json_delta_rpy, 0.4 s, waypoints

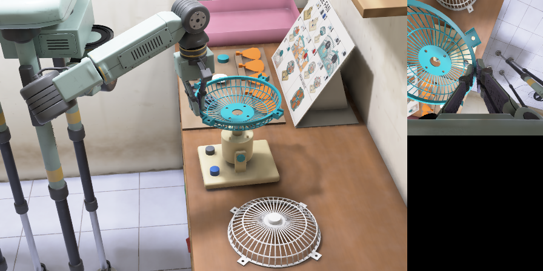R 515 -189 233, 3 2 -100, -92 -40 -3, 5. Base. Camera 578 -1473 1084, -3 81 -59, 100 2 -3

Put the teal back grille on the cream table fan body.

{"arm": {"position": {"x": 0.1, "y": 0.2, "z": -36.3}, "rotation": {"roll": 0.1, "pitch": -0.1, "yaw": 0.0}, "grip": 0.00}}
